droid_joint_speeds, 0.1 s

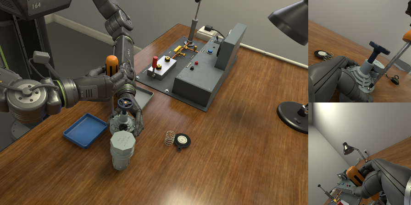R joints 92 63 -112 84 18 46 149, 562 -209 246, -21 97 -12, 97 22 5, 22, tips 13 22 105, 20 57 105, 5 57 105, -8 34 55, -18 33 50. L joints 50 -3 -70 58 -1 -12 126, 601 -223 70, 8 -95 -31, -100 -8 0, 72, tips 12 2 104, 17 -87 105, 3 -78 106, -11 -77 103, -23 -77 90. Torso joints 638. Camera 840 -581 566, -29 69 -67, 87 49 12

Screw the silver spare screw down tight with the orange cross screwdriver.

[0.01, -0.03, 0.00, -0.06, -0.07, 0.12, 0.04, 0.73, 0.000, 0.000, 0.000, 0.000, 0.000, 0.000, 0.000, 0.000, 0.000, 0.000, 0.000, 0.000, 0.000, 0.000, 0.000, -0.01, 0.00, 0.01, 0.03, -0.01, -0.02, 0.00, 0.30, 0.000, 0.000, 0.000, 0.000, 0.000, 0.000, 0.000, 0.000, 0.000, 0.000, 0.000, 0.000, 0.000, 0.000, 0.000, 0.000]
